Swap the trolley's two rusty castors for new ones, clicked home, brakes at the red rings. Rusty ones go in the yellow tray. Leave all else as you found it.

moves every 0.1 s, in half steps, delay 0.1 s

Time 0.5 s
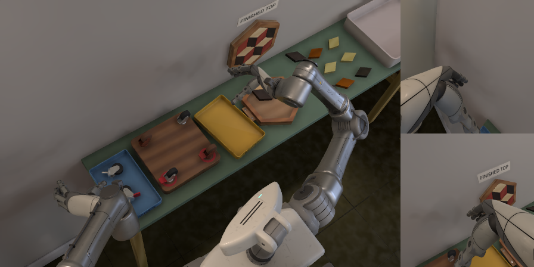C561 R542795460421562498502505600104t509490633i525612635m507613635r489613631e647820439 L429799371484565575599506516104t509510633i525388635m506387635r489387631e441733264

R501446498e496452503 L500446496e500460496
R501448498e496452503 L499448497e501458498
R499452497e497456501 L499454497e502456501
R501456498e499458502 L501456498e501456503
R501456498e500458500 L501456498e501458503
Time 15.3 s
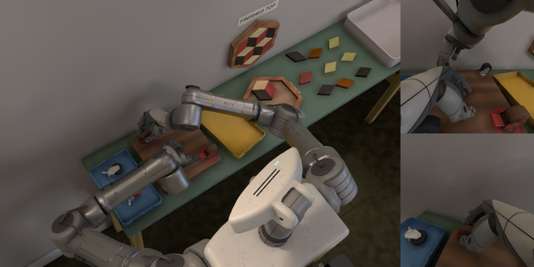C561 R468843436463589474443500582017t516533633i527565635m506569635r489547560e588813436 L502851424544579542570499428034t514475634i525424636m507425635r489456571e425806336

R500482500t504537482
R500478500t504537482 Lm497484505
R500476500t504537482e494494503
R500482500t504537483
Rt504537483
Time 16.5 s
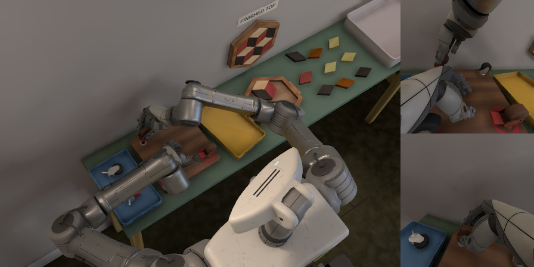C561 R468837436463589474443500582017t516533633i527565635m506569635r489547560e587811438 L502851424544579542570499428035t514475634i525424636m507422635r489456571e425806336

Rt503537483 Lm496488505
Rt503537483
Rt503537483 Lm496489505
Rt503537483
Rt503537483 Lm496490505
Rt503537483 Lm496491505
Rt503537483
Rt503537483 Lm496492505
Rt503537482 Lm496493504
Rt503537482
Rt503536484m500481491 Lm496494504
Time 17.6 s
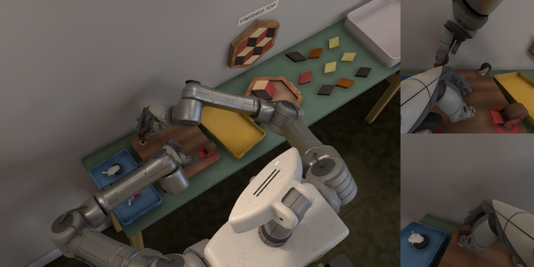C561 R468837436463589474443500582017t516533633i527565635m506569635r489547560e587811438 L502851424544579542570500428035t514475634i525424636m507422637r489456571e425806336

R504494502t502528489i496485495m500485493 Lm496494503
R510486503t501523492i496488496m500488494
R526474512498504504500t500518494i496490497m499490496 Lm495495503
R542464519499506506500t500516495i497492497m499491496 L502524496
R564462528498508508500t500514496i498493498m500492497 Lm495496503
R580464537496510507500t499513496i499493498m500493497e582494504
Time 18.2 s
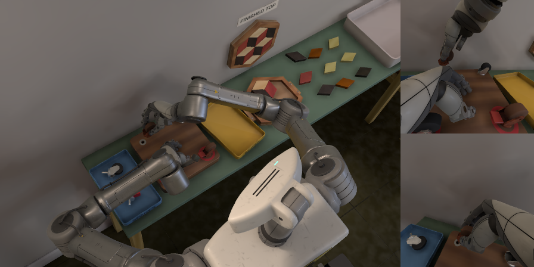C561 R473832438460588474445499583019t516532634i525566636m507569635r489547560e593809440 L501851424544579542570500428035t514475634i525424636m507422636r489456571e425806336

R592474541495510509500t499512496i499494498e594498495 Lm496497503
R595486543495512509500t499512497m499494498e604496489
R597498544497512510500t499511497i499495498e606496481
R597508544496510511500t499511497m500495498e608496473 Lm497497503
R595518543494510511500t499512497i499496499e606496465 Lm497497503
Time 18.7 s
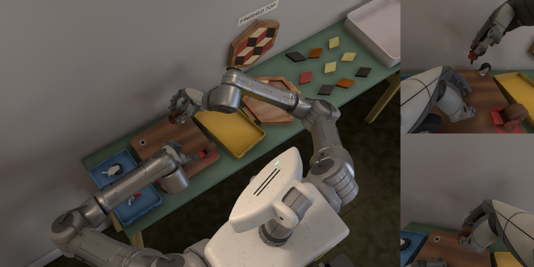C561 R497826450450583477454497589019t515531634i525565635m507568635r489547560e619807438 L501851424544579542570500428035t514475634i525424636m506423636r489456571e425806336

R593528542495510509500t499511497e597496460 Lm497498503
R587540541497512510500t499511497
R580550537497510510500t499511497 Lm497498503
R564556528498508508500t499511497
R548560522499508506500t499511497
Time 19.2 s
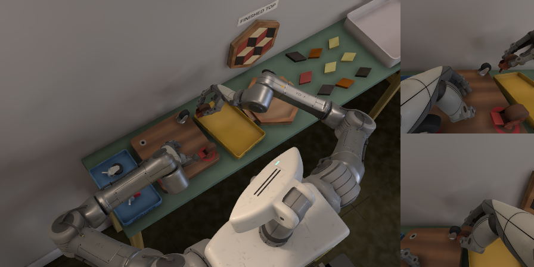C561 R521834461440577479463497593020t515532634i525566636m507569635r489547560e645806426 L501851424544580542570500429034t514475634i525424636m506424635r489456571e425806336

R527556513t499511497
R511546504499502502500t499510497
R502534501t498510497
R498522499t498510497
R498512499t498511497 Lm498496503
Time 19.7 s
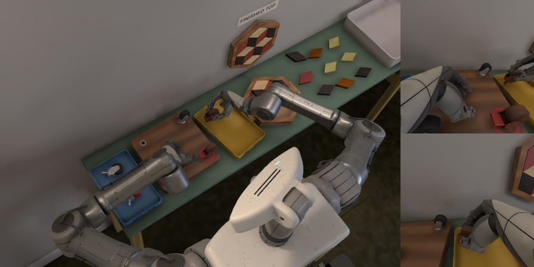C561 R529847464436575480466496594020t515531634i525566636m507569635r489547560e651809420 L501851424544580542570499429034t514475634i525424636m506425635r489456571e425806336

R499510497t498511498i500496499
R503510499t498511497 Lm498495503
R508510502t498511497
R513512505t498510497
R516516504t498510497 Lm497494504
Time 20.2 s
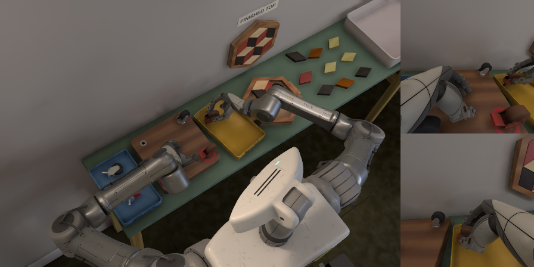C561 R529850465436575480466496594019t516532634i526566636m507569635r489547560e651810419 L502851424544580542570499428033t514475634i525424636m507425634r489456571e425806336

R516518504t498509498
R514520503t498509498
R510518503t498509498
R508514502t498510497
Rt498510497m499493497 Lm498493505
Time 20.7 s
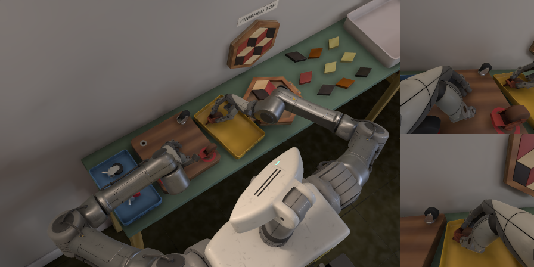C561 R534855466436574480466496594019t516532634i526565635m507570635r489547560e653809418 L502851424544580542570499429033t514475634i525424636m507425634r489456571e425806336

R501506498t498510497
Rt498509497
Rt498509498 Lm497492505
Rt498509498
Rt498509498
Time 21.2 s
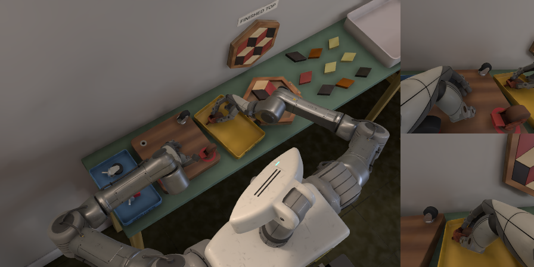C561 R534855466436574480467496594019t516532633i526566635m507570635r489547560e654808418 L502851424544580542570499429033t514475634i525424636m507425635r489456571e425806336

Rt498509498
Rt498509498 Lm497491504
R500500500500500500500t498509497
Rt498509497
Rt498510497
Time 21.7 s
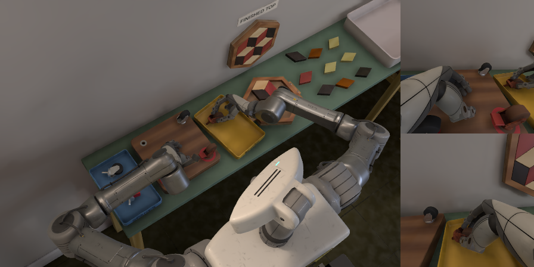C561 R534855466436574480467496594019t516532634i526565635m507570635r489547560e654808418 L502851424544580542570499428034t514475634i525424636m507425635r489456571e425806336

Rt498510498
R498500499t498509498 Lm497491505
Rt497510498m500492497
Rt497510497i499497499
Rt497510497 Lm496491504
Rt498508498i500498500m500494498
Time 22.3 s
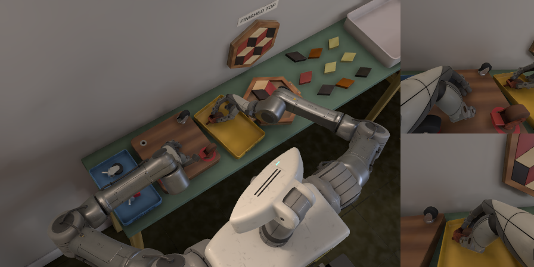C561 R534855466436574480467496594019t516532634i526565635m507570635r489547560e654808418 L502851424544580542570499428034t514475634i525424636m507424635r489456571e425806336

Rt499503499i500499500m500498499
Rt500499500i500501500m499500500
Rm500501500
Rt500499500i500501500
Rt500499500i500501500m500501499
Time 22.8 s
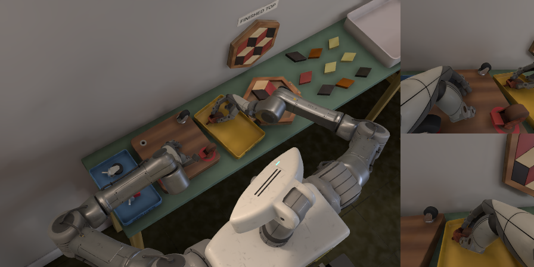C561 R534855467436574480467496594022t515531634i526566635m507571636r489547560e654808418 L502851424544580542570499428034t514475634i525424636m507424635r489456571e425806336

Rt500497500i500503500m500502499
Rt499494500i500509499m500506499r500499503
Rt498491500i500516499m500509500r500499505
Rt499492500i500512500r500499506
Rt499496500r500499506
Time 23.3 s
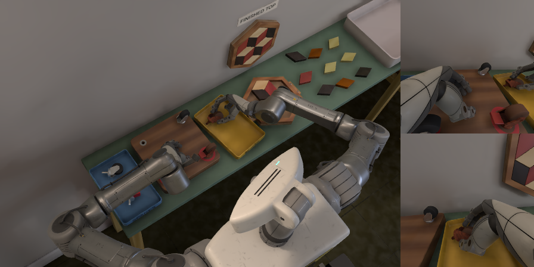C561 R534855466436574480467496594036t514525634i526576635m507578635r489546563e654808418 L502851424544580542570499428034t514475634i525424636m507423635r489456571e425806336

Ri500500501r500498505 Lm497493505
Rr500498504
Ri500499500
Lm497493504
R499494497
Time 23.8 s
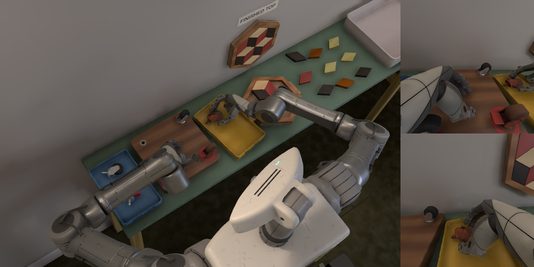C561 R534855466436574480467496594045t514520634i526581636m507581635r489544571e654808418 L502851424544580542570499428034t514475634i525424636m507424636r489456571e425806336

R500488496
R499474490499498497500
R498460483500496496500
R499450465503492490500
R497446443505488487500 Lm497494503
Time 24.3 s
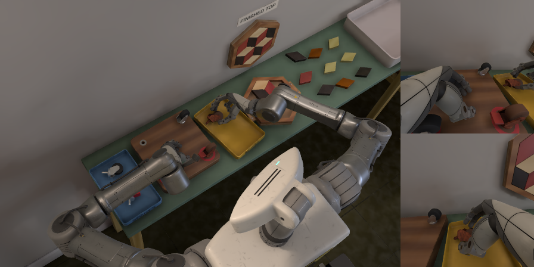C561 R534850464437575480465496594045t514520634i526581635m507581635r489544571e655806419 L502851424544580542570499428034t514475634i525424636m507423636r489456571e425806336

R494446424505482482500
R493448409506478481500
R493454405506476481500
R493464409506478481500
R489482428504482484500 Lm497495504
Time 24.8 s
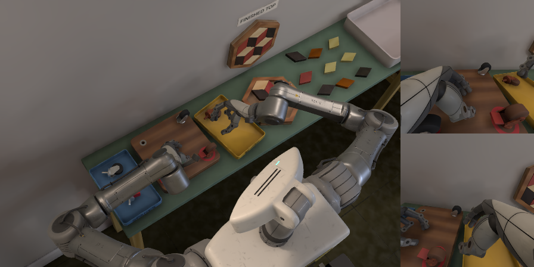C561 R534837444453585476450498587045t514520634i526581635m507581635r489544571e657797423 L502851424544580542570499428034t514475634i525424636m507423635r489456571e425806336

R486500447501486489500
R487510465
R489514483499496497500
R493510492
hold
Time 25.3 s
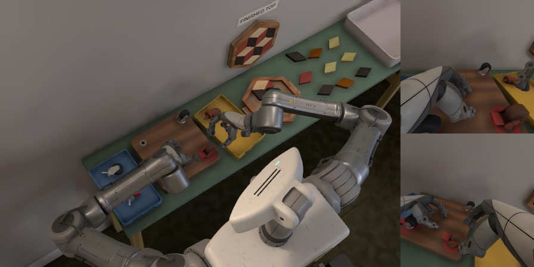C561 R532836431463589474442500581045t514520634i526581635m507581635r489544571e652798427 L502851424544580542570499428034t514475634i525424636m507424635r489456571e425806336

hold
R500500500
hold
hold
hold
hold
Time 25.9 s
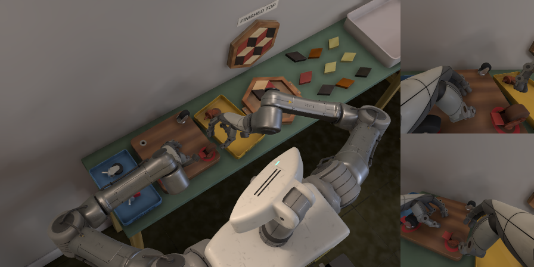C561 R531837431464589473442501581045t514520634i526581635m507581635r489544571e652798427 L502851424544580542570499428034t514475634i525424636m507424635r489456571e425806336

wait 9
Lm498493505
hold
hold
hold
hold
Lm497492504
hold
hold
hold
Lm496492504
R498500499
R496506498
R494514494
R489524492
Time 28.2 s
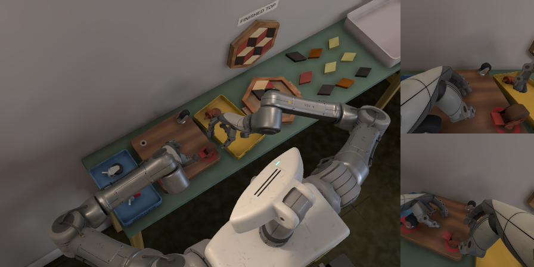C561 R531837431464589473442500581045t514520634i526581635m507581635r489544571e652799426 L502851424544579542570499428034t514475634i525424636m507424636r489456571e425806336

R484530487
R484534487
R485534490t500501500i500498500m500499500 Lm496493503
R487528491502500501500t501504500i500495500m500495500
R490516492e492524489
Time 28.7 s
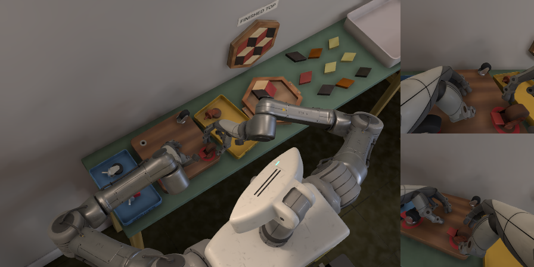C561 R528846428464589473442501581044t514521634i526581635m507581635r489544571e648806425 L502851424544579542570499428034t514475634i525424636m507424635r489456571e425806336

R496506495t501504500i500495500m500495500 Lm497493504
Rt500503500i500495500m500495500
Rt500503500i500495500m500495500
Rt500503500i500495500m500495500
Rt500503500i500498500m500495500
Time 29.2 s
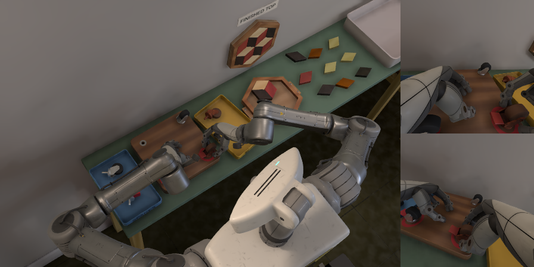C561 R527848427463589474442500581031t515526634i526572635m507573635r489544571e647809423 L502851424544580542570499428034t514475634i525424636m507424635r489456571e425806336

Rt500503500i500501500m499500500
Rt501503501i500501500m500501500
Rt501504501
Rt501504500
Rt501506500
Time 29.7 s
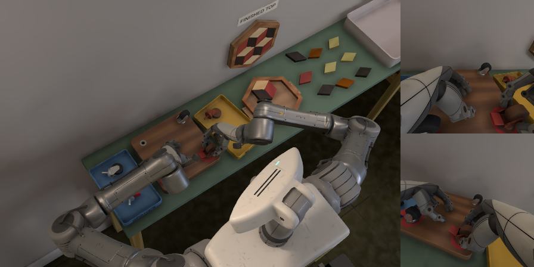C561 R527848427463589474442500581025t515530635i526572636m507572635r489544571e647809423 L502851424544580542570499428034t514475634i525424636m507424635r489456571e425806336

Rt501509498i499495499m500496499 Lm497493505
Rt502524491i498487496m499488495r500500498
Rt504537483i497480493m499481492r500500497
Rt505540481i497479493m499480491r500500497 Lm498493505
Rt505539481i497479493r500500497
R498494499t505539481r500500497
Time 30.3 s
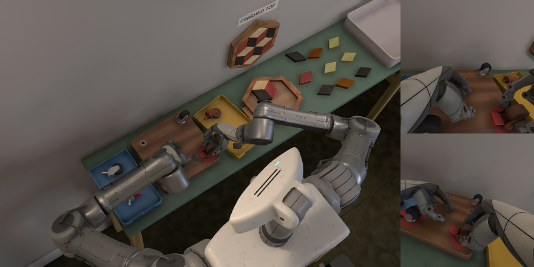C561 R527848427463589474442500581020t516534634i525570635m507570635r489544568e647809423 L502851424544580542570499429034t514475634i525424636m507424635r489456571e425806336

R498488499t505539480r500500497 Lm497493504
R498484499t504539481r500501497
R500486500t504538481r500501497
R500486500t504538481r500501497
R500486500t504538481i498479492
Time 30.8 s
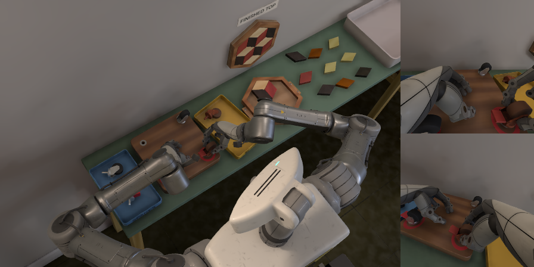C561 R527845427463589474442500581020t516535634i525571636m507570635r489545563e647807424 L502851424544580542570499429034t514475634i525424636m507424636r489456571e425806336

R500486500t504538481r500501498
R498484499t504538481
R498482499t504538481r500502499
R500480500t504539481 Lm497493503
R500478500t504539481
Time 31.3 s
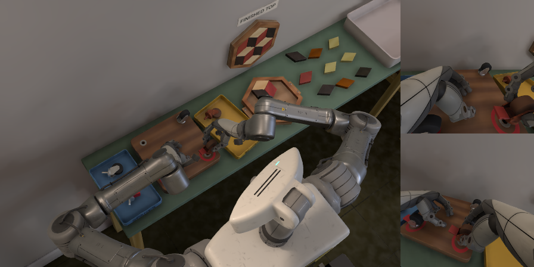C561 R527841427463589474442500581020t516535634i525570635m507570635r489547560e647805426 L502851424544579542570499428034t514475634i525424636m507424636r489456571e425806336

R498478499t504538481
R498486499t504538481 Lm496493504
Rt504538481 Lm496494504
Rt503538481
Rt503538481
Rt503538481
Rt503538481
R498500499t503538482 Lm497494504
Rt503538482
Rt503538482
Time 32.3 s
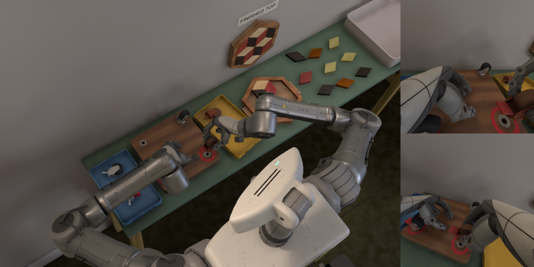C561 R527837427463589474442500581020t516535634i525570635m507570635r489547560e647803427 L502851424544580542570499428034t514475634i525424636m507424635r489456571e425806336

Rt503538482
Rt503538482
Rt503538482
Rt503538482
Rt503538482
Rt503538482m498480491 Lm497494505
Rt503538482
Rt503538482
Rt503538482
Rt503538482
R498498499t502538482
Rt502538482 Lm497493504
Rt502538482
Rt502538482
Rt502538482
Rt502538482
Rt502538482 Lm498492504
Rt502538482
Rt501538482
Rt501538482 Lm497492503
